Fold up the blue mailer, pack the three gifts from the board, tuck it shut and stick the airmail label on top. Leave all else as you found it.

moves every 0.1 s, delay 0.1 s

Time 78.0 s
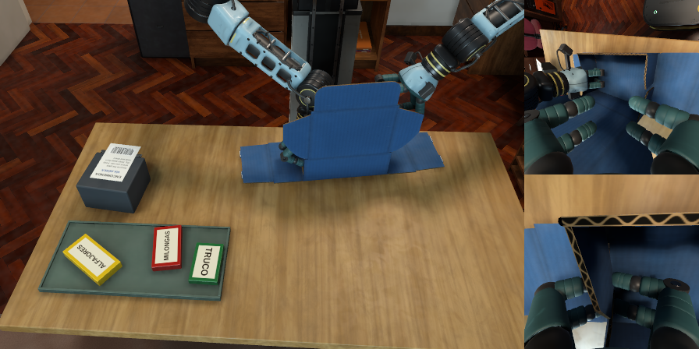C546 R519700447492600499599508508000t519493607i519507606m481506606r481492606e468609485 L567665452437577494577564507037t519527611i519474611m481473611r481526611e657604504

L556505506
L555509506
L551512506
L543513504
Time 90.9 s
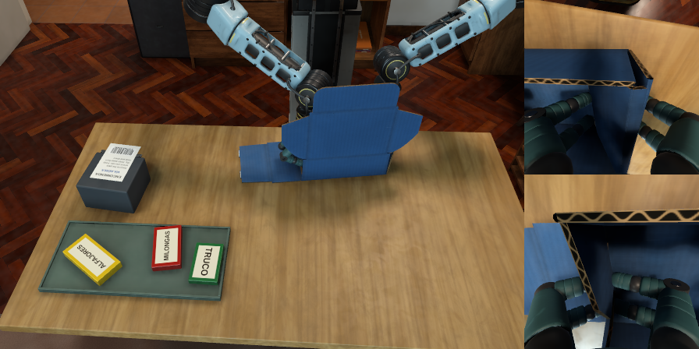C546 R519700448492600499599508508000t519493607i519506606m481506606r481492607e467609485 L563695452494597477600507506049t519534621i519469620m481468624r481531621e630603483

L504505500488498494500t500499499i500501499m500500499r500500499
L504503500489499495500m500501499r500499499
L504502501491499496500t500498499i500504499m500502499r500498499
L505501501493499497500t500498498i500506498m500504497r500497498
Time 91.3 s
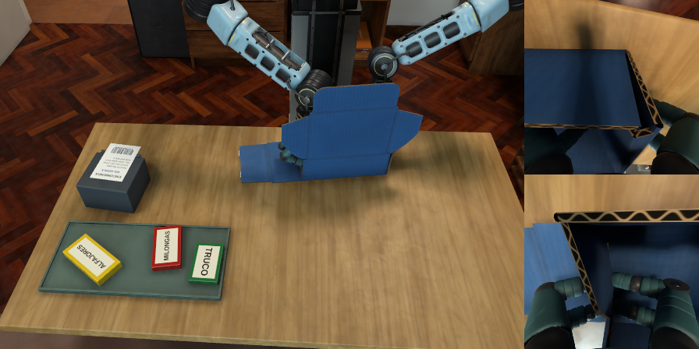C546 R519700448492600499599508508000t519493607i519506606m481506606r481492607e468609485 L564696451501593463600502507050t519533620i519467619m481469623r481531620e628604482

L506502501494499498500t500497498i500508498m500504497r500496498
L507502500495500499500t500497498i500509497m500505497r500495497
L507502500496500499500t500496498i500511496m500505497r500495497
Lt500496498i500513495m500506496r500495497
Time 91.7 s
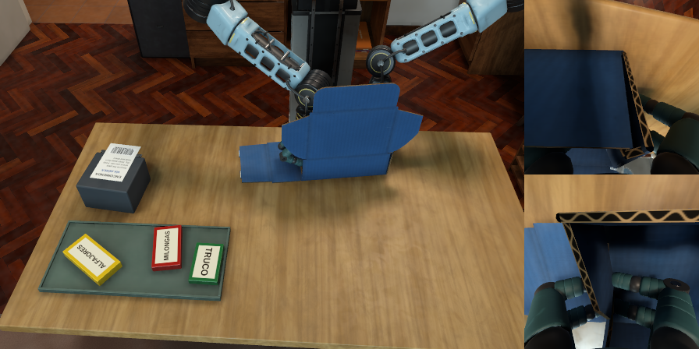C546 R519700448492600499599508508000t519493607i519506606m481506606r481492607e468609485 L566696451502590456600501507046t519530618i519467618m481472620r481526617e628605482

Lt500496497i500513494m500506495r500495496
Lt500496497i500511495r500495497
Lt500496496i500510494m500505496r500495496
Lt500493493i500512490m500508491r500493492
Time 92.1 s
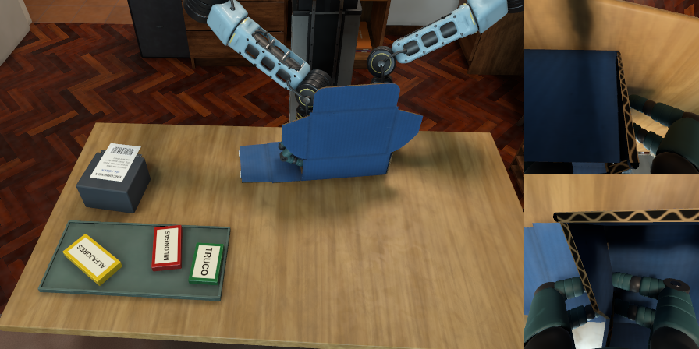C546 R519700448492600499599508508000t519493607i519506606m481506606r481492607e468609485 L566696451503589455600500508033t519525614i519475615m481478615r481521613e629606483

Lm500508491r500493492
Lt500488491i500518487m500514487r500487489
L502500500500500500500t500489494m500511491r500489493
Lt500492496i500513492
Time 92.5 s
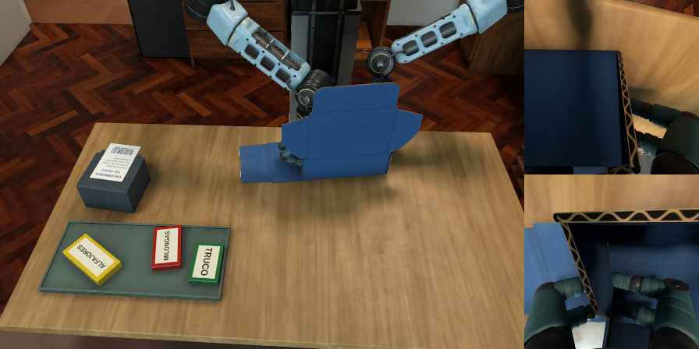C546 R519700448492600499599508508000t519493607i519506606m481506606r481492607e467609485 L566696451503589455600500508014t519515606i519485607m481487607r481513605e629606483

Li500511493m500507495r500492496
Lm500507495r500492496
Lt500496498
Lt500493497i500510494m500509494r500490494
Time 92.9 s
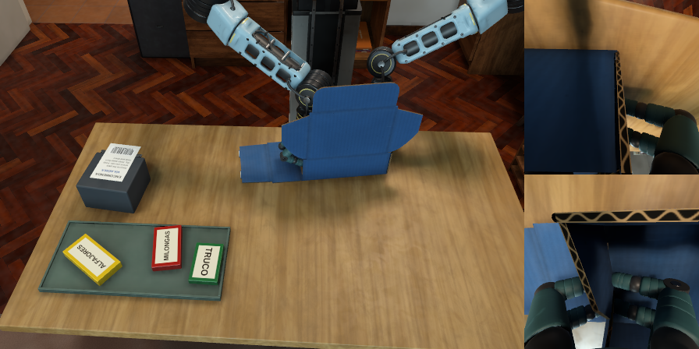C546 R519700448492600499599508508000t519493607i519506606m481506606r481492607e467609485 L567696451503589455600500508005t519511606i519490606m481489605r481510605e629606483

Lm500510494r500489494
Li500511493m500510493r500489493
Lt500494496i500512492m500511492r500489492
R499506502 Lt500495496i500511492m500509493r500490493
R499502502t500502500i500497500m500498500 Lt500497498i500508495m500507495r500493495
R499500502t500501500i500499500m500499500r500502500 Lt500498499i500505497m500504497r500495497
R499500502t500500499i500500499m500500499r500500499 Lt500499500i500504498m500503498r500496498
